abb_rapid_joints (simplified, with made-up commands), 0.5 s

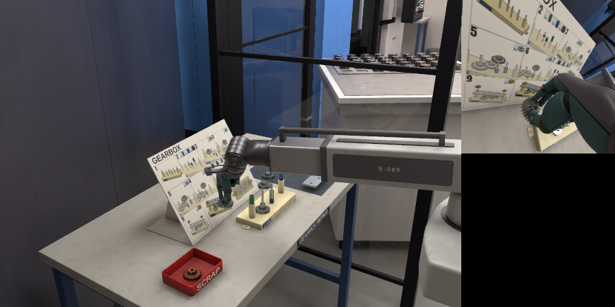R joints -10 85 117 -30 -62 58, 733 42 119, 0 0 -100, 78 -63 0, 19, tips 15 30 121, 24 64 123, 6 64 123, -8 29 64, -17 31 56. Torso joints 711. Base. Camera 22 999 778, 54 -75 -39, -82 -57 -3
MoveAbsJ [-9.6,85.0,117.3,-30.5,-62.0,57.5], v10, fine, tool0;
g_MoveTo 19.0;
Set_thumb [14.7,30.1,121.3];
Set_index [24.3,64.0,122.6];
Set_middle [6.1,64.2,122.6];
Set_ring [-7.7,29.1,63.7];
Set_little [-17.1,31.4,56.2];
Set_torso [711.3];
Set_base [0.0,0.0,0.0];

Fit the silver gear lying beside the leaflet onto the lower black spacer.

MoveAbsJ [5.0,86.6,72.3,-2.5,-49.9,4.2], v400, fine, tool0;
g_MoveTo 4.2;
Set_thumb [15.5,42.1,117.3];
Set_index [23.0,56.9,121.0];
Set_middle [5.9,57.6,120.3];
Set_ring [-7.9,29.3,62.4];
Set_little [-16.7,31.4,56.9];
